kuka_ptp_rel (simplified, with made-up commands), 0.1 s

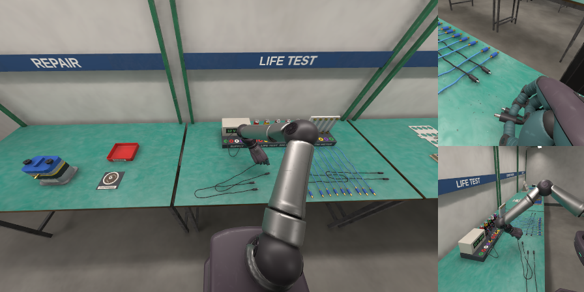R joints 22 65 38 76 -61 95 -158, 536 -140 76, 14 -44 -89, -95 -31 0, 2, tips 18 34 106, 19 56 108, 7 45 63, -10 43 56, -22 42 50. Torso joints 701. Base. Camera 22 151 785, 67 -2 -74, -3 -100 0

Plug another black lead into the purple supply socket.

PTP_REL {A1 0.52, A2 0.51, A3 0.78, A4 -2.82, A5 2.67, A6 1.91, A7 -0.71}
GRIP(0.0)
